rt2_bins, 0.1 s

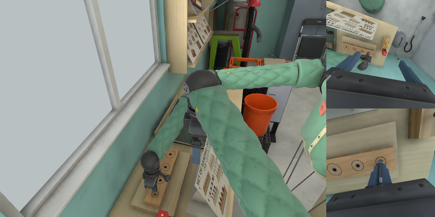R 837 218 125, 0 0 -100, 1 100 0, 9. L 619 318 584, 0 0 -100, 0 100 0, 110. Base. Camera 581 770 1058, 25 -77 -59, -96 -26 -6

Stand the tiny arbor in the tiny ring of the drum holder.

0 128 128 126 128 128 128 255 128 128 128 128 128 128 0 128 128 128
